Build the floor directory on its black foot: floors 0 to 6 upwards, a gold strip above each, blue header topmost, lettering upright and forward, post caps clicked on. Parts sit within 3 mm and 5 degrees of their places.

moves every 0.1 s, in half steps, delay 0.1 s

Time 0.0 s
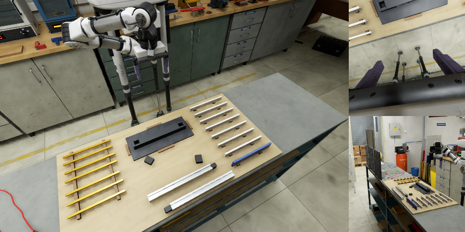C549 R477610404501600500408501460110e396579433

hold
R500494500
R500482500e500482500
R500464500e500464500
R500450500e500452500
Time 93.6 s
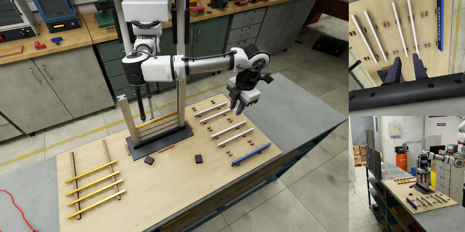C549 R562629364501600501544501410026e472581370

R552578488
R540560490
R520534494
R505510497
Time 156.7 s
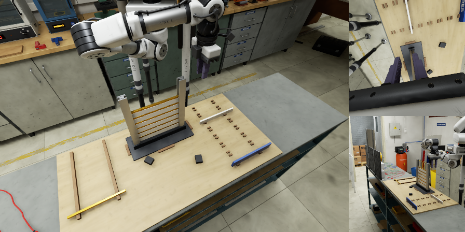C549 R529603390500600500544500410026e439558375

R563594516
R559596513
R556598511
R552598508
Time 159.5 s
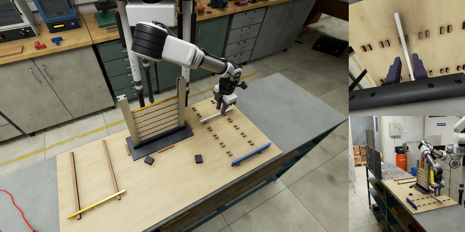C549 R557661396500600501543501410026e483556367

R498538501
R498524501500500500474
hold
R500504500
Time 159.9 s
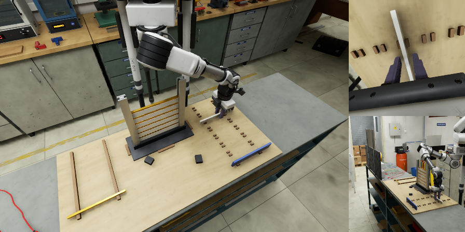C549 R557668396500600501544501410025e486562364

hold
hold
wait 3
R500488500
R498456501
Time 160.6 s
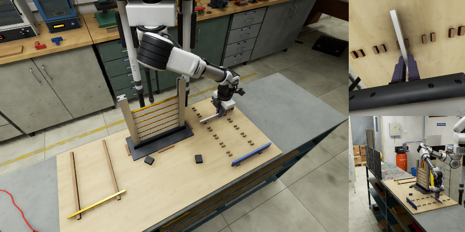C549 R557668396500600501544501410007e486562364

R497424506
R493400513
R489390517
R486386517502500499500
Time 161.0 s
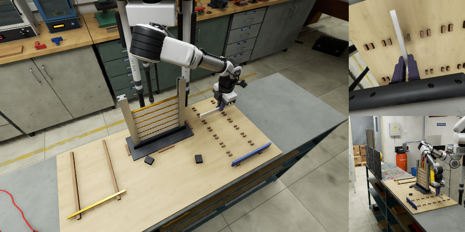C549 R556658397500600501544501410007e480556367

R483386516
R480386513
R476386511
R472386508
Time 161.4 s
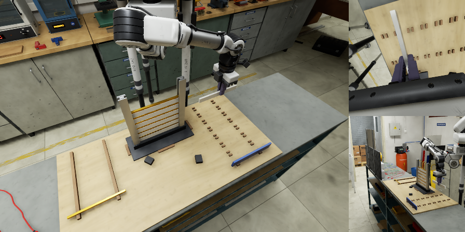C549 R552631400501600501544501410007e469548372

R469388505
R464390501
R457392496
R449396489500500500500
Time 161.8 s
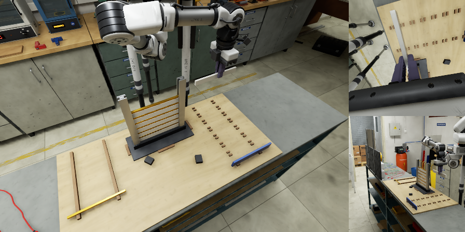C549 R546608401501600501544501410007e459546375

R439404480
R428416471502500499500
R417432460
R408454447
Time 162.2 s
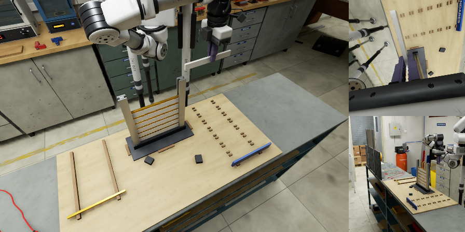C549 R534588398502600501544500410007e446548378

R404474440500500500500
R402490437
R401500435502502499500
R402504432
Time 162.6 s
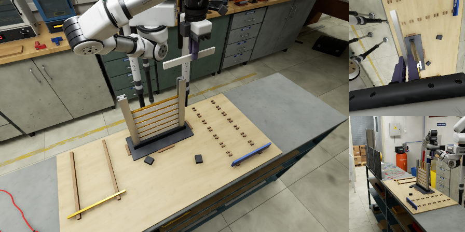C549 R515581386503600501544500410007e430558380

R402508432
R402512432500500500500
R410522439499500498500
R432538455
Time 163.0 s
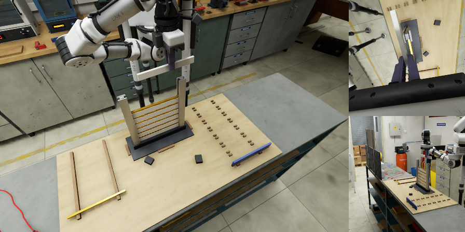C549 R495582373504600502544501410007e416570384

R460544472500500500500
R483530486
hold
R500500500
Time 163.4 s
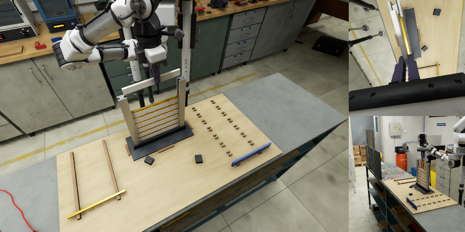C549 R485589366504600502544500410007e409577389

hold
R500504500
R501514502
R501520502498500501500
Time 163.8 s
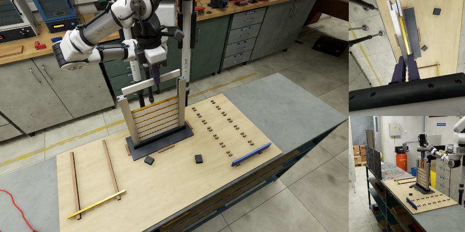C549 R485590366504600502544500410007e409577389

R497516499
R495510498
R496512497499500503500
R500522500497500504500
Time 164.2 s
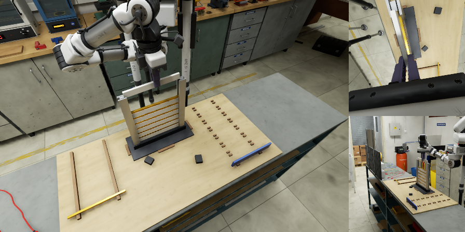C549 R485593366504600501544500410007e408580390

R503536501497500504500
R503552501497502504500
R500566500
R500568500
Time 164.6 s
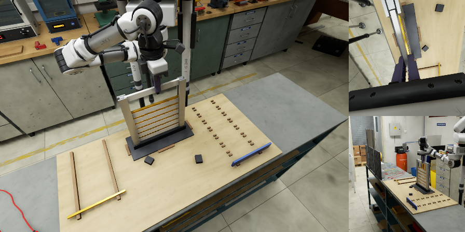C549 R485600366501600500543499410007e407583389

R501554502
R501534502500500500513
R500516500
R500506500
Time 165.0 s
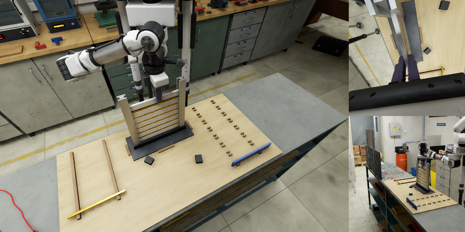C549 R485612366501600499543499410007e405590390

hold
hold
hold
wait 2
R500488500
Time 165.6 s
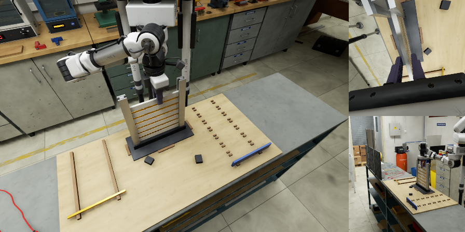C549 R485612366501600499543499410020e405591390

R503460501
R498436492
R480432463
R459446436
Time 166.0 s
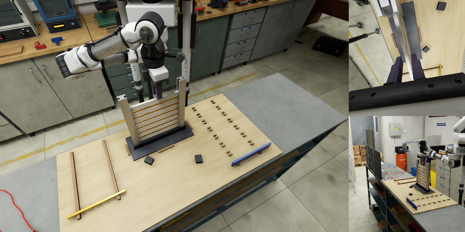C549 R485603365501600499543499410020e407587389

R447472417
R444498412500498500506
R446528413
R451552417
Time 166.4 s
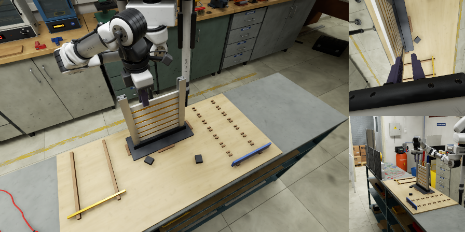C549 R474599348501600500544499410020e406583390

R454568423
R454572427
R453574430
R451574431
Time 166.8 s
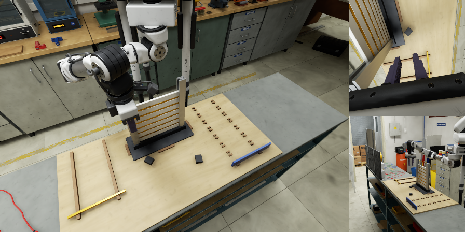C549 R464612332501600500544500410026e406591389

R450574432
R447572431
R447570431
R447570431
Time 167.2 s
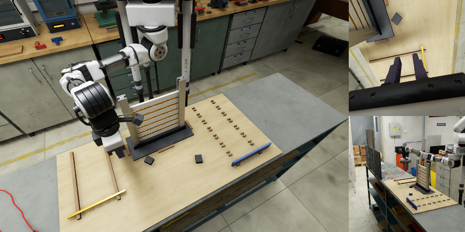C549 R454626318501600500544499410026e406600388

R445570432
R442570431
R444570430
R446566434
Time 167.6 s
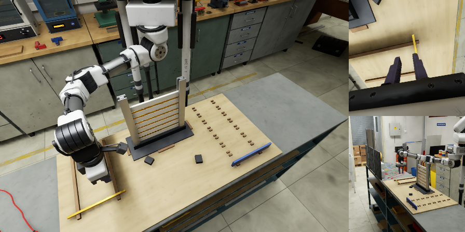C549 R442640303501600500544499410026e408605385

R453558441
R464546458
R483526477
R496508493
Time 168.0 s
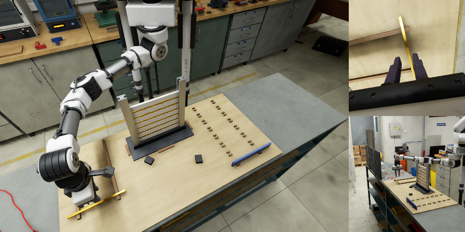C549 R433651293501600500544499410026e413608380

hold
R500500500
R499510498
R500534500
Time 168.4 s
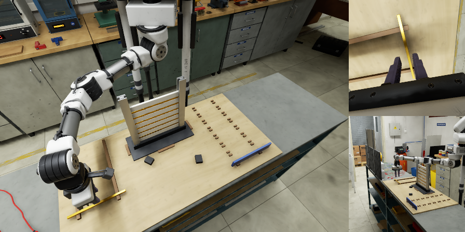C549 R433651292501600499544499410026e414608380

R502556499
R502564499
R500556500
R501540502
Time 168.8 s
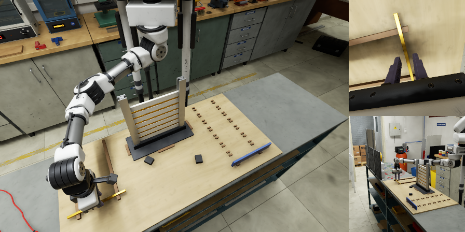C549 R433662292501600499544499410026e414614381

R500524500500500500474
hold
R500504500
hold
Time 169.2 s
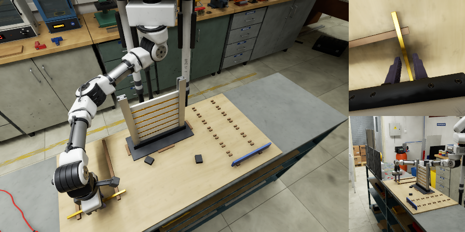C549 R433667292501600499544499410026e414617381

hold
hold
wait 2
R501488502
R505462504
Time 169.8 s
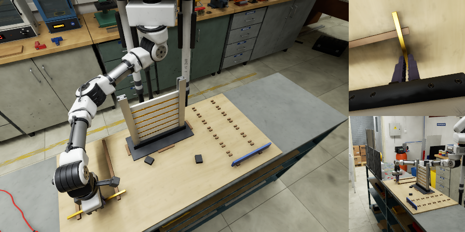C549 R433667292501600499544499410007e414617381

R515436515
R531422533
R544422549
R550422555
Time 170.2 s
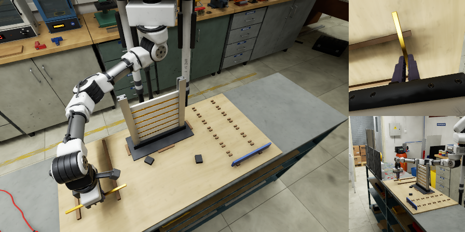C549 R436656296500600499544499410007e412613382

R552422558
R552422558
R552422558
R549422558504500498500
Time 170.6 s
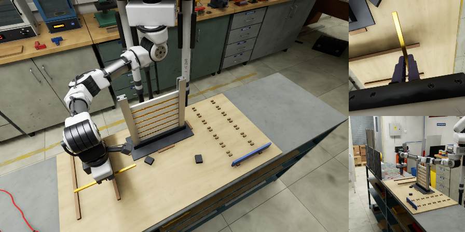C549 R446642306500600499544499410007e409610386

R550422559
R550422559
R550424559
R551424561
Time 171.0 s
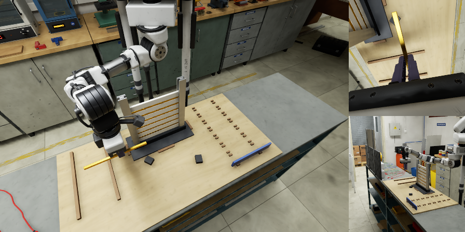C549 R457624320501600500544499410007e408604386

R551424561
R552424563
R550426564
R549428567
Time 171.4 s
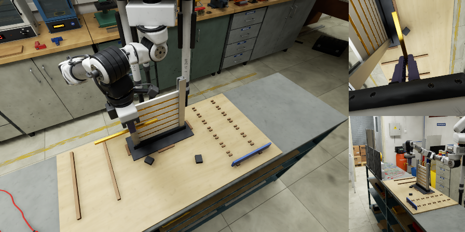C549 R467608333501600500544499410007e407591387

R547430570503500496500
R545436576
R545442583
R543452588503500496500
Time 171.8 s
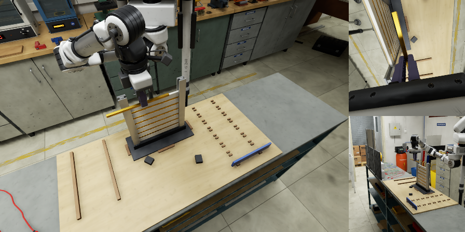C549 R477594347502600500544499410007e408579389

R538470584
R530502564
R519522540
R509520518
